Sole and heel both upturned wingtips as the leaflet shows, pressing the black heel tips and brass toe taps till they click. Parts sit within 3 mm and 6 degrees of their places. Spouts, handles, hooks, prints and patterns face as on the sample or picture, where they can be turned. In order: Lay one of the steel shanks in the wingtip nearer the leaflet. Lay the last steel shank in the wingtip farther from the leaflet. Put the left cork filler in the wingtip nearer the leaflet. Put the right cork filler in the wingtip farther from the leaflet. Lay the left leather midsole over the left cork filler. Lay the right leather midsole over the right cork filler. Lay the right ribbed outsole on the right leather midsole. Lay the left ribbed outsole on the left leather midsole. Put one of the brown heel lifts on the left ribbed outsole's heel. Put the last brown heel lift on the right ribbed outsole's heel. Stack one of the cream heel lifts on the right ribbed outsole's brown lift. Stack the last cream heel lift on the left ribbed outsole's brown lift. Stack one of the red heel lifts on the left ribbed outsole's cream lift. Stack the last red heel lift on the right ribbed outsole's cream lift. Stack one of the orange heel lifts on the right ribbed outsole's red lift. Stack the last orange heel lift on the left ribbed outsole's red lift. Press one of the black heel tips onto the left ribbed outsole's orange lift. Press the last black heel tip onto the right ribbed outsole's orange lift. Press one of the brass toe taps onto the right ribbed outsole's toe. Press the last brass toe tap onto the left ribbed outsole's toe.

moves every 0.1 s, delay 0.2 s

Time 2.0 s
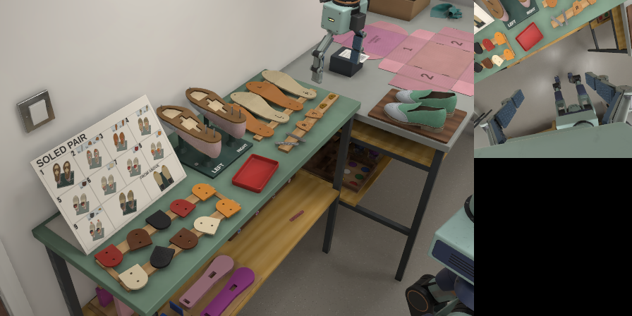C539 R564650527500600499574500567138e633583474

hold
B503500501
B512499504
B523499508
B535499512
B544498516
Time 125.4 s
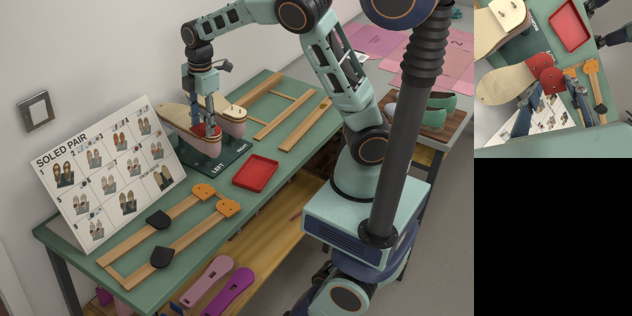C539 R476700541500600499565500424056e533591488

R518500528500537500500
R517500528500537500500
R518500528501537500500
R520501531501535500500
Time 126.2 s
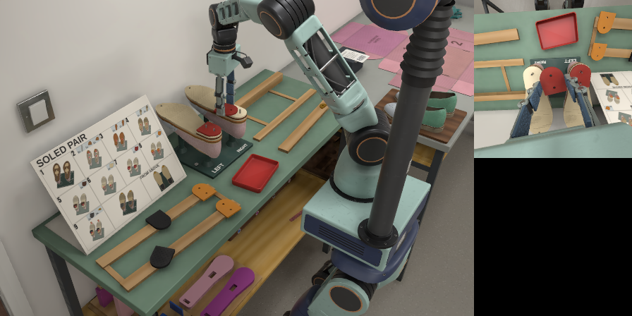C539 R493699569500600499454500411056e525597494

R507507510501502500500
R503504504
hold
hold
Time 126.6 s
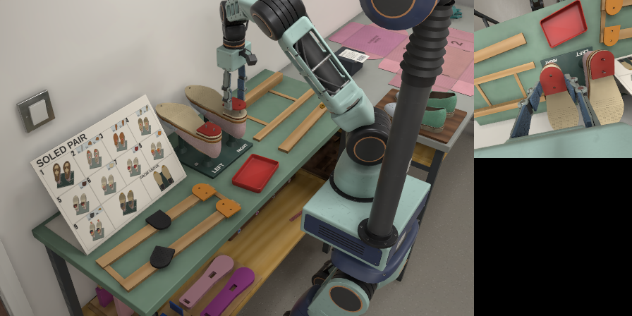C539 R499702578501600499440500420056e522600500

hold
R500501500
R500503500
R500504500
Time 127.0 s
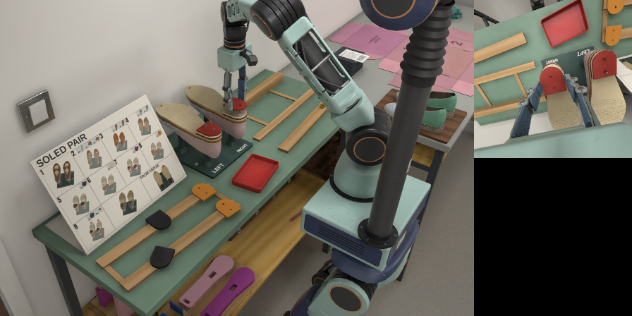C539 R499702578501600500441500420056e522600501

R500505500
R500505500
R500506500500500501500
R500506500
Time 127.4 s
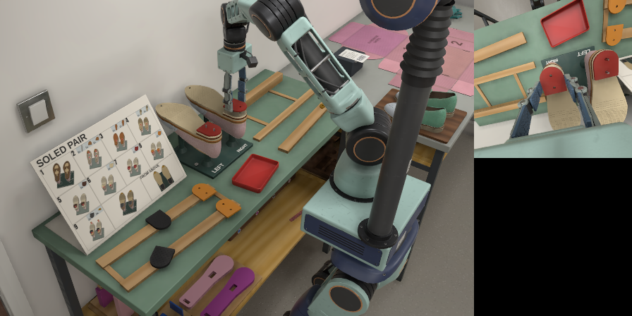C539 R499703579501600500441500420056e522601501

R500506500
R500505500
R500505500
hold
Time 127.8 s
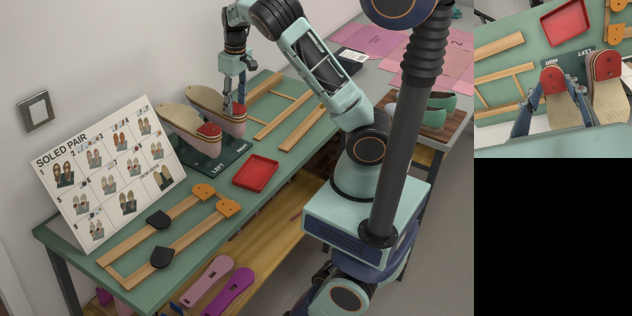C539 R499706579500600500441500420056e521601502

hold
R500500500
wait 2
R500500500500500500510
R500500500500500500509
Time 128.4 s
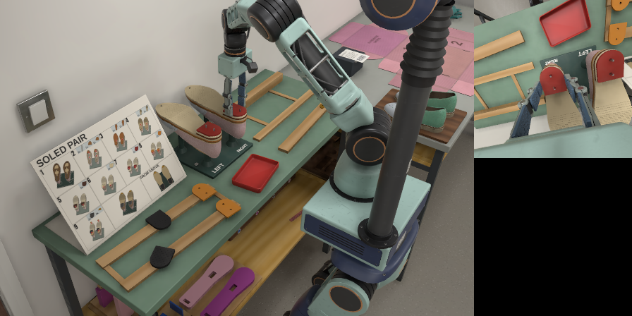C539 R499708579500600500441500420056e521602502

hold
hold
R500497500
R500492500
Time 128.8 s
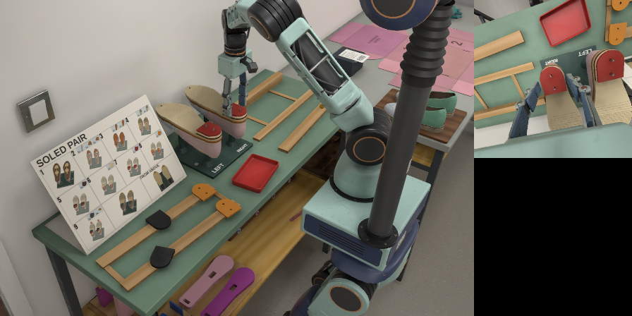C539 R499708579500600500441500420065e521602502

R500485498
R498480493500499500500
R494480482500495500509
R489488467500490500500
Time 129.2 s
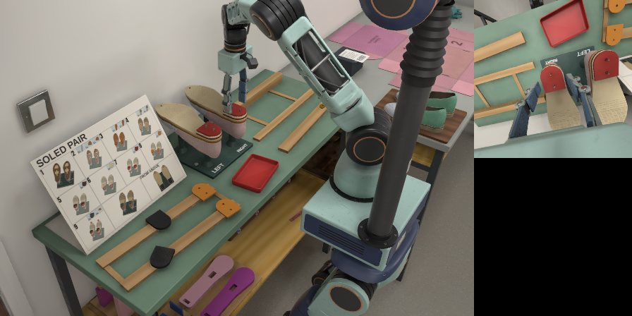C539 R499703578500600500441500419065e522600501

R485495455500482499500
R482498446500473499500
R481499443500467500500
R481500442499466500500
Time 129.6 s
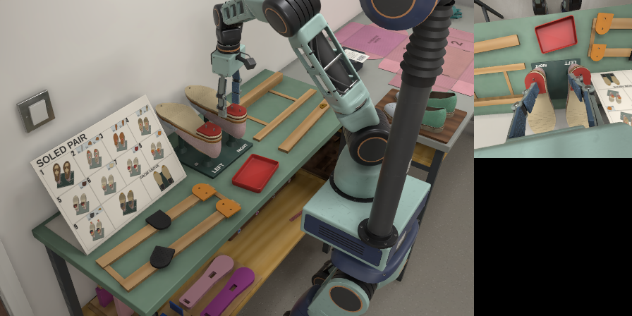C539 R495699565500600500454500411074e528594492

R481505442499465500500
R480514445500466500500e509496484
R481527454500466500500
R483542466499467499500
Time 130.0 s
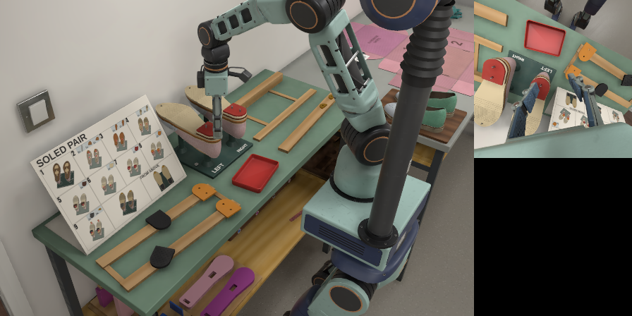C539 R486700537500600500511500401074e539588482

R486552478499468499500
R488556486499470500500
R491554492499477501500
R493547497500487501500
